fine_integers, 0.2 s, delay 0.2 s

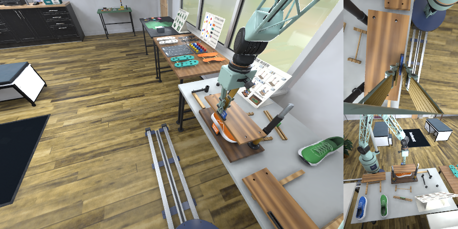R 605 335 233, 1 0 -100, -81 58 -1, 11. Base. Head 37 48. Camera 43 258 731, 53 41 -74, 61 -80 0
60505,33539,23255,-14371,27862,-74,1094,0,0,0,6508,8363

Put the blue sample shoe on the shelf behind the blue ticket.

60504,33541,23802,-14362,27850,-57,2200,1,5,4,6493,8365
